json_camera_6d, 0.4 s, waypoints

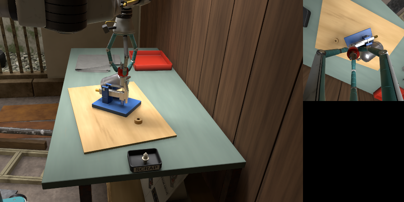R -111 -122 1030, -6 89 46, -25 -46 85, 38, tips 0 -27 199, 23 11 199, -20 12 199. Camera 562, 5 -89 -46
{"arm": {"position": [-0.111, -0.122, 1.030], "rotation": [-0.966, 0.064, -0.249, -0.250, -0.458, 0.853], "gripper": 0.038, "thumb": [0.000, -0.027, 0.199], "index": [0.023, 0.011, 0.199], "middle": [-0.020, 0.012, 0.199]}}

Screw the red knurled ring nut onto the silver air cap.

{"arm": {"position": [-0.110, -0.121, 1.031], "rotation": [-0.979, 0.038, -0.201, -0.196, -0.462, 0.865], "gripper": 0.045, "thumb": [0.000, -0.031, 0.199], "index": [0.027, 0.014, 0.199], "middle": [-0.025, 0.015, 0.199]}}
